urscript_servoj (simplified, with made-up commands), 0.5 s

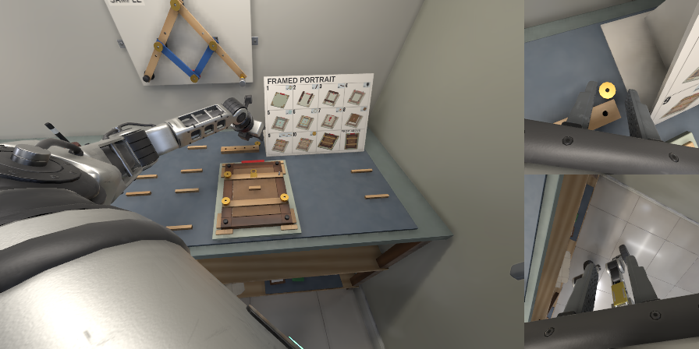R joints 97 60 -93 119 -85 91 -109, 383 -237 230, 0 0 -100, -22 -97 0, 36. L joints 40 51 -42 73 48 -52 22, 595 425 66, 58 7 -81, 13 -99 1, 36. Torso joints 455. Base. Head 36 48. Camera 104 46 526, 54 39 -74, 58 -81 0
right: servoj([1.7006, 1.0542, -1.6169, 2.0697, -1.4848, 1.5967, -1.9006])
right: rq_move(172)
left: servoj([0.6951, 0.8834, -0.7301, 1.2699, 0.8430, -0.9144, 0.3892])
left: rq_move(171)
set_torso([0.455])
set_base([0.000, 0.000, 0.0000])
set_head([0.6205, 0.8374])

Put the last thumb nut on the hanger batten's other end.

left: servoj([0.6956, 0.8656, -0.7373, 1.2373, 0.8293, -0.8918, 0.3808])
set_base([0.000, 0.000, 0.0001])
